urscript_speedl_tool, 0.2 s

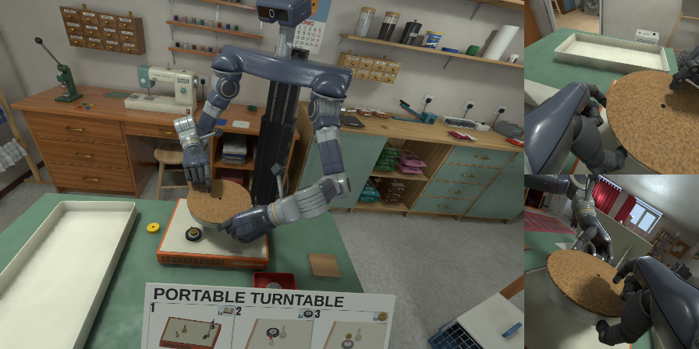R -106 472 583, 30 86 -42, 27 -50 -82, 42, tips 14 7 119, 15 86 120, 7 43 74, -10 41 66, -21 39 59. L -9 495 471, -37 76 53, 81 -1 59, 44, tips 13 -6 119, 15 -88 120, 7 -44 74, -10 -40 66, -21 -39 60. Base. Camera 634, 8 56 82, 99 -14 0

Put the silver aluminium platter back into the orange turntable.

speedl(in_tool([-0.120, -0.032, 0.003, -0.04, -0.09, 0.12]), a=5) # right
rq_move(182) # right
set_thumb([0.000, 0.000, 0.000]) # right
set_index([0.000, 0.000, 0.000]) # right
set_middle([0.000, 0.000, 0.000]) # right
set_ring([0.000, 0.000, 0.000]) # right
set_little([0.000, 0.000, 0.000]) # right
speedl(in_tool([0.011, -0.125, 0.060, -0.11, -0.01, 0.11]), a=5) # left
rq_move(177) # left
set_thumb([0.000, 0.000, 0.000]) # left
set_index([0.001, 0.008, -0.001]) # left
set_middle([0.000, 0.000, 0.000]) # left
set_ring([0.000, 0.000, 0.000]) # left
set_little([0.000, 0.000, 0.000]) # left
set_base([0.000, 0.000, 0.00])
